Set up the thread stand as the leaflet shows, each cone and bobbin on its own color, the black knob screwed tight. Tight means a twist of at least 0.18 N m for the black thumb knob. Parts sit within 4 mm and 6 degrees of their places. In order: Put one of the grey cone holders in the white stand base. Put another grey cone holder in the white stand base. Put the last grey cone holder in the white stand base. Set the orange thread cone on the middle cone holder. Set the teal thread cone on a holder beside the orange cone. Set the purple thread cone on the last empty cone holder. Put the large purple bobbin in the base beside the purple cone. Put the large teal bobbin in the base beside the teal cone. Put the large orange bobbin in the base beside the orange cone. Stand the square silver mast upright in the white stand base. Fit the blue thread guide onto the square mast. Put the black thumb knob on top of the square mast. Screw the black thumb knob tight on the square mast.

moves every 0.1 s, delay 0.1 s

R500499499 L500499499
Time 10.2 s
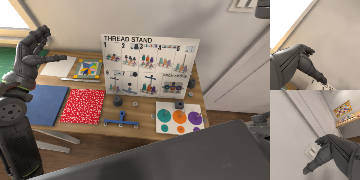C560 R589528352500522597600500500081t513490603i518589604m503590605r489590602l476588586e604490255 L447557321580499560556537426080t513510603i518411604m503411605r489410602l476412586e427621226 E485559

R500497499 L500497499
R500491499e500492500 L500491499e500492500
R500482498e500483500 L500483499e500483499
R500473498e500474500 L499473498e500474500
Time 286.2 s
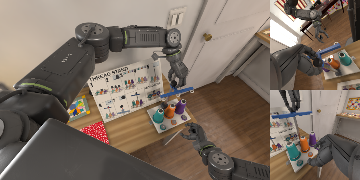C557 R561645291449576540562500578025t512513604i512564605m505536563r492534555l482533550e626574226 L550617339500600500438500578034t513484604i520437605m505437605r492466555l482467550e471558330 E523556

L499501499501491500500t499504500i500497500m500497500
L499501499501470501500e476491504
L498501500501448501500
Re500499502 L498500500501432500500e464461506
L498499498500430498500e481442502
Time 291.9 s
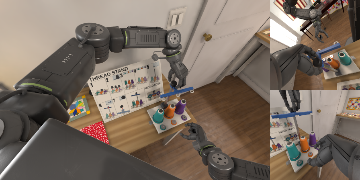C557 R561645291449576540562500578025t512513604i512564605m505536563r492534555l482533550e626574227 L550618339500600500438500578035t513485605i520437606m505437605r492467554l482468549e472558330 E523556

L499499500500479500500t500503500i500497500m500497501
L498499500500457500500m500497500e466486506
L498499500501437500500
L498499498501429499500e474447504
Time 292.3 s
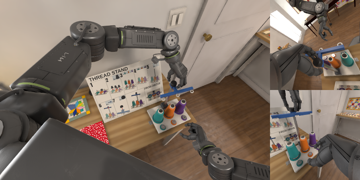C557 R561645291449576540562500578025t512513604i512564605m505536563r492534555l482533550e625574226 L550618340498600501421498561040t513487605i520434606m505435605r492466555l482468550e468557331 E523556

L499498497500435498500e493433498
L500497496499447496500
L499498497499458497500e528434486
L498498498498465498500
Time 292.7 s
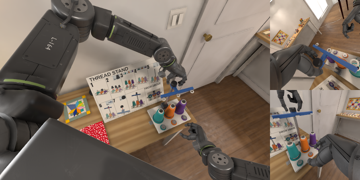C556 R561645291449576540562500578025t512513604i512564605m505536563r492534555l482533550e626574227 L551618339498600502400498500041t513488605i520434606m505434605r492466555l482468550e463540332 E523556

L497499497498464499500e510483495
L497499497499453500500
L498499499500439499500t500496500i500504500m500503500e498528507
L500497503502428498500t500495499i500503499m500502499
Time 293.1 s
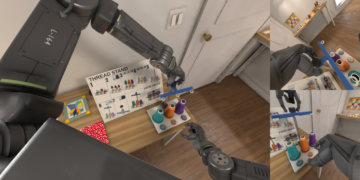C556 R561645292449576540562500578025t512513604i512564605m505536563r492534555l482533550e626574227 L549619338497600498412496453040t513487605i520434606m505434605r492466555l482468550e467532330 E523556

L501496503503427497500t500490498i499505499m500504499r499500498l500499499e527521499
L501496501503446498500t500498500i500502500m500501500r499500500l500500501e527514497
L501497499502467499500t500496500i500503500m500502500l500499500e519506497
Lt500503501i500499500m500500501r500500501l500500501
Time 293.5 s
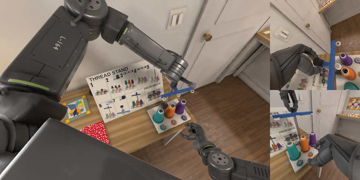C556 R561645292449576540562500578025t512513604i512564605m505536563r492534555l482533550e626574227 L550618339500600499453499412030t513481604i520438605m505437605r491466555l482467550e472537330 E523556

Lt500499500i500503500m500502500
Lt500496500i500504500m500504500
hold
Li500505500m500504500
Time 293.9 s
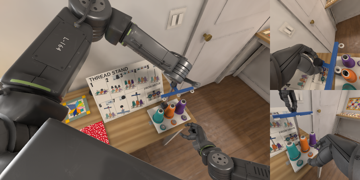C556 R561645292449576540562500578025t512513604i512564605m505536563r492534555l482533550e626574227 L550618339500600500461500408027t513480604i520441605m505440605r491466555l482467550e475538329 E523556

Lt500501500i499500500m500504501
hold
Lt500499500i500502500m500499500
Lt501492499i500504499m500500499
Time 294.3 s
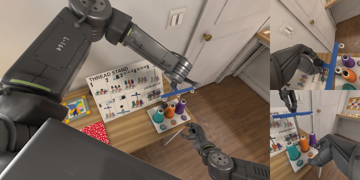C556 R561645292449576540562500578025t512513604i512564605m505536563r492534555l482533550e626574227 L550618339500600500461500408026t513481605i519441606m505443606r491466555l482467550e475538330 E523556

Lt501488498i500506499m500502499r500500497l501500498
Lt500492498i500505499m500503499
L498500499500506500500
L498500499500525500500t501492498i499506499m500504499r500500498l500500498
L498500500500547500500t501491498r500500498e473493504
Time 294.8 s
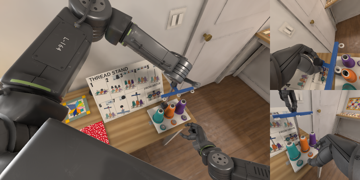C556 R561645292449576540562500578025t512513604i512564605m505536563r492534555l482533550e626574227 L550618339500600500460500408024t513479604i520442606m505443605r492466553l482467548e475538329 E523556

L498500499500564500500r500500498l500500498
L497500499499571500500t500489498i499507499r500500498l501499498e476486501
L498500499499564499500t500488497i499508498m500504499r500500498
L500499501500554498500t500487497r500500498l500499498e494493499
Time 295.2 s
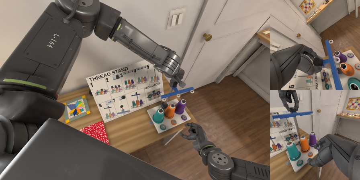C556 R561645292449576540562500578025t512513604i512564605m505536563r492534555l482533550e626574227 L550618339497600499418498442023t513479604i520442606m505444605r492466551l482467546e467535331 E523556

L502498502501545497500r500499498
L502499502501541497500l500500498
L500499501500547498500
L498499500499555499500
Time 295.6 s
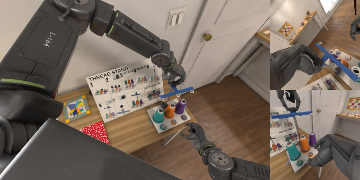C556 R561645292449576540562500578025t512513604i512564605m505536563r492534555l482533550e626574227 L550617339498600501400498492023t513479604i520443606m505444605r492465548l482466544e464535331 E523556

L497499499498565499500r500499499l500499499
L497499498498572499500t500488497l500499500
L499499497497563498500t500494499i500503499m500502499e540532492
L499499496498543497500t500501500i499500500m500499500r500501501l500501500
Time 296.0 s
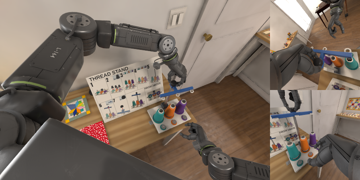C557 R561645291449576540562500578025t512513604i512564605m505536563r492534555l482533550e626574226 L550617340498600501413497550023t513479604i520442606m505444605r492464548l482465543e464554332 E523556

Li500499500l500501500
L498499498t500502500i500499500m500498500
Lt500502500i500498500m500498500
Lt500503500i500497500m500496500
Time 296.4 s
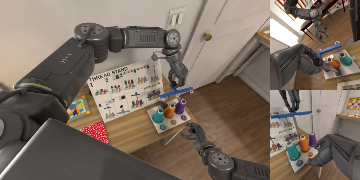C557 R561645291449576540562500578025t512513604i512564605m505536563r492534555l482533550e625574226 L550618339500600500437500578026t514481605i520441606m505443605r492465548l482466543e471558330 E523556

Lt499504500i500496500m500495500r500500502l501501503
Lt499503500
Lr500501505l501501505
L499499499l500500504
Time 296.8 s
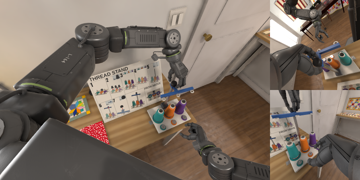C557 R561645291449576540562500578025t512513604i512564605m505536563r492534555l482533550e626574226 L550618339500600500438500578034t513484605i520437606m505438605r492466550l482467545e471558330 E523556

Lr500500504l500500503
Lr500500502l500500502
Lr500500502
Ll500500501
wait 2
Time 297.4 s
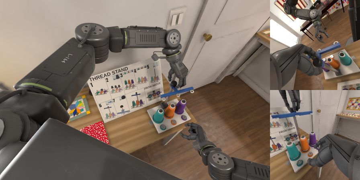C557 R561645291449576540562500578025t512513604i512564605m505536563r492534555l482533550e626574226 L550618339500600500437500578035t513485605i520436606m505437605r492466555l482467550e471558330 E523556

L498500499500477501500t500503500i500497500m500497500
L498500500500455501500e467484506
L498499500501434501500t500502500
L499498499500430499500e474450504
L499497497499446497500
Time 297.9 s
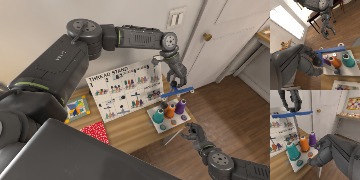C557 R561645291449576540562500578025t512513604i512564605m505536563r492534555l482533550e625574226 L550618340498600501415497553040t513487605i520434606m505434605r492466556l482467550e464554332 E523556

L499497496499468496500
hold
Lt500496500i500503500m500503500
Lt500494500i500505500m500505500
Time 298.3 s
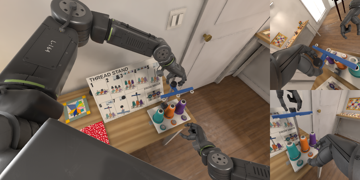C556 R561646292449576540562500578025t512513604i512564605m505536563r492534555l482533550e626574227 L550618339500600500400500509041t513487605i520434606m505434605r492466556l482467550e461543332 E523556

Li500506500
Lt500495500i500506500m500505500
Lt500496500i500506500m500505500
Lt500496500i500506500m500505500
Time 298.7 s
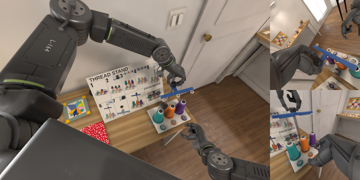C557 R561646291449576540562500578025t512513604i512564605m505536563r492534555l482533550e626574227 L550618339500600500400500508030t513482605i520440606m505439605r492466556l482467550e461543332 E523556

Lt500500499i500502499m500505500
Li500501499m500505500
Lm500505500
Lt500494500i500503500m500500499
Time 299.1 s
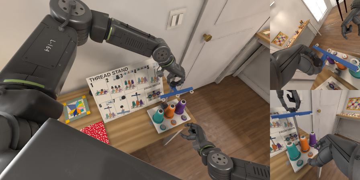C556 R561646291449576540562500578025t512513604i512564605m505536563r492534555l482533550e626574227 L550618339500600500400500508026t513482604i520442605m505445605r492466556l482467550e461543332 E523556

Lt501489498i499506499m500501498r500500498l500500499
Lt500490499i500505500m500500499l501500498
L499499499500503500500i499505499m500503499r500500497
L499500499500522501500t501491498i499506498l501500498
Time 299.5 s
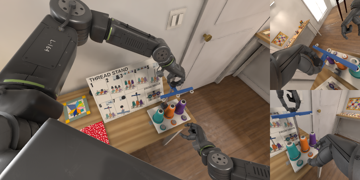C556 R561646291449576540562500578025t512513604i512564605m505536563r492534555l482533550e626574227 L550618339500600500400500508024t512480604i520443606m505444605r492466554l483467548e461543332 E523556

L499500500500545501500i499506498r500500498l500500498
L499500499500564500500r500500498l500500498
L499499498498570499500t500493498i500505499
L499499497498555498500t499498500i500502500m500501500r500500501l500500501
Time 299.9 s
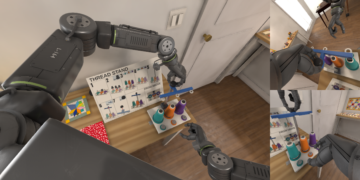C556 R561646292449576540562500578025t512513604i512564605m505536563r492534555l482533550e626574227 L550618340498600502412497548023t514480604i520443605m505445605r492466551l482467546e463552332 E523556

L499499497498534498500t499501500i500499500m500499500
Lt499501500m500498500
Lt499502500i500498500m500497500
Lt500503500i500497500m500497500
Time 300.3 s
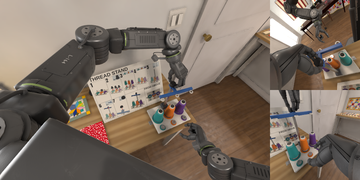C556 R561646291449576540562500578025t512513604i512564605m505536563r492534555l482533550e625574227 L550618339500600500437500578027t513482604i520441605m505443605r492467553l482467548e471559330 E523556

L498499499t500504500i500496500m500496500
Lt500503500m500495500r500500501l500500501
Lt500501500
Lr500500502l500500501
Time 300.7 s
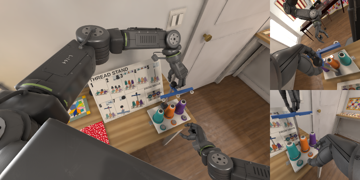C557 R561646291449576540562500578025t512513604i512564605m505536563r492534555l482533550e626574227 L550618339500600500438500578034t513485604i520438605m505439605r492467553l482467548e472559330 E523556

Ll500500501
Ll500500501
Ll500500501
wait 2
L500500498t500503500i500497500m500496501r500500501
L500500497500497500500
L500500497500481500500e487493504
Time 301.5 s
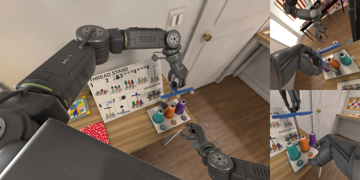C557 R561646291449576540562500578025t512513604i512564605m505536563r492534555l482533550e626574227 L550618339500600500437500578039t513486605i520435605m505435605r492467555l482467550e471559330 E523556

L499500497500463500500m500499500
L498499498500447500500
Re500500501 L498499498500440500500e469465505
L498498498500442499500
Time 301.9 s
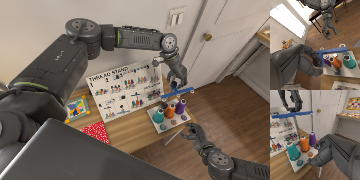C557 R561645291449576540562500578025t512513604i512564605m505536563r492534555l482533550e626574226 L550618339498600501414498551041t513487604i520434605m505434606r492467556l482467550e465556332 E523556

L499498498500447498500
L499498498500452498500e512443494
L499498497499455498500e513459494
L499498497498457498500e507484497
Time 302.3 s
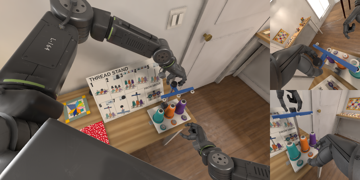C556 R561645292449576540562500578025t512513604i512564605m505536563r492534555l482533550e626574227 L550618339498600501400498491041t513487604i520434605m505434606r492467556l482467550e463537331 E523556

L499498498499460498500
L500498499500470498500
L500498501
hold
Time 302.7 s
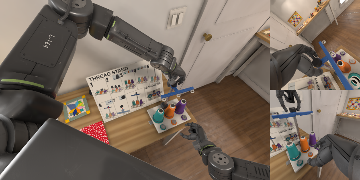C556 R561645292449576540562500578025t512513604i512564605m505536563r492534555l482533550e626574227 L550618338499600499409499460041t513487604i520434605m505434606r492467556l482467550e463537331 E523556

Lt500496500i500504500m500504500
Lt500495500i500505500m500505500
L499499499t500495500i500505500m500506500
Lt500495500i500505500m500506500
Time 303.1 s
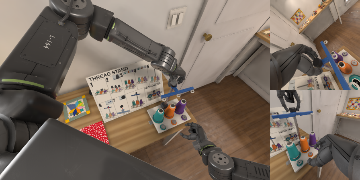C556 R561645292449576540562500578025t512513604i512564605m505536563r492534555l482533550e626574227 L551618339500600500410500456034t513484605i520438605m505437606r492467556l482467550e463538331 E523556

Lt500496500i500505500m500506500
Lt500496500i500505500m500506500
Lt500499500i500505500m500506500
Li500501500m500501500
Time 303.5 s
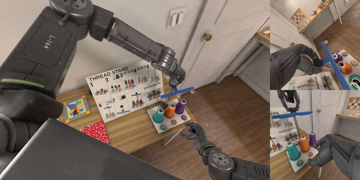C556 R561645292449576540562500578025t512513604i512564605m505536563r492534555l482533550e626574227 L551617338500600500410500456025t513481605i520443606m505443606r492467556l482467550e463538331 E523556

Lt500489498i499504499m500504498r499500499l500500499
Lt501479494i499507497m500507496r500500497l501500498
L499500499500501500500t502475492i498510496m499510495
L498500500500507500500t502478493l501499498
L498499500500513500500t502478493i498512497m499512496r500500498l501500498
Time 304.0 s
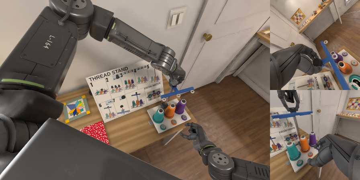C556 R561645291449576540562500578025t512513604i512564605m505536563r492534555l482533550e626574227 L551618339500600500410500456022t513479604i520444605m505444605r492467553l482467548e463538331 E523556

L498499501500518500500r500500498e498497500
L498499501500521500500r500500498l500500498e497502501
L498499501500522500500
L498499501500523499500t500478492r500500498l500500498
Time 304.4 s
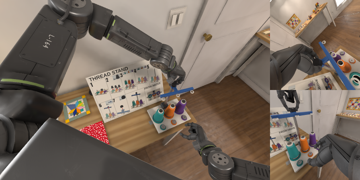C556 R561645292449576540562500578025t512513604i512564605m505536563r492534555l482533550e626574227 L550618339499600500405499470022t514479604i520444605m504445605r492467551l483467546e463537331 E523556

L499499500500523499500
L499499499500523499500r499500498l500499498
L499499499500523500500
L499499499500522500500
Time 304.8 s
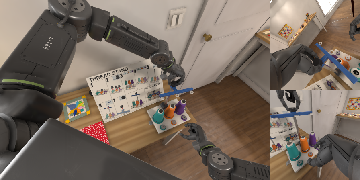C557 R561646291449576540562500578025t512513604i512564605m505536563r492534555l482533550e626574227 L550618339499600500400499496022t514479604i520444605m504445605r492467549l482466544e460542332 E523556

L499499499500516499500t498478493r500499499
hold
hold
hold
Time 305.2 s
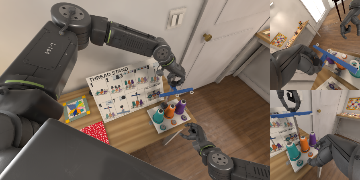C557 R561646291449576540562500578025t512513604i512564605m505536563r492534555l482533550e626574227 L550618339500600500401500511022t515479604i520444605m504445605r492466548l482466543e459547332 E523556

hold
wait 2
Lt497478493r500499499l500499500
hold
hold
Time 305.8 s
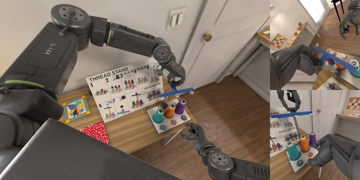C557 R561646291449576540562500578025t512513604i512564605m505536563r492534555l482533550e626574227 L550618339500600500401500512022t514479604i520444605m504445605r492466548l482466543e459548332 E523556

hold
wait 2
L498499498501501500500t498488497i499506498m501505498r500499500
Lt500501500i500501500m500501500r500500499
Li500499500m500499500r500501500
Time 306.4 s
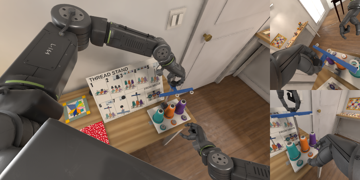C556 R561646291449576540562500578025t512513604i512564605m505536563r492534555l482533550e626574227 L550618339500600500401500512022t514479604i520444605m504445605r492465547l482465543e459547332 E523556

Lt500501500i500498500m500498500r500501500
Lt499501500i500498500m500498500
Lt499502500i500497500m500497500
Lt499508500i500492500m500490500r500500502l500501502
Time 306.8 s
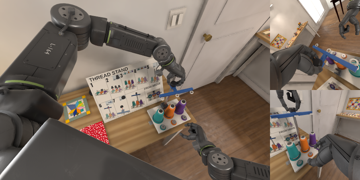C556 R561646291449576540562500578025t512513604i512564605m505536563r492534555l482533550e626574227 L550618339500600501401500513027t514482605i520441606m504443606r492466547l482465543e459547332 E523556

Lt499507500r500500504l500502503
Lt499505500r500501504l500502505
Lm501498500
Lr500499503
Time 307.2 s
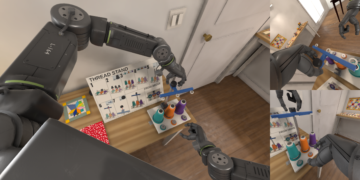C556 R561646291449576540562500578025t512513604i512564605m505536563r492534555l482533550e626574227 L550618339500600500401500513042t513488605i520434606m504434606r492466551l482467546e459547332 E523556

Lr500500504
Lt500499500r500499503l500500501
Lr500500502l500500501
hold
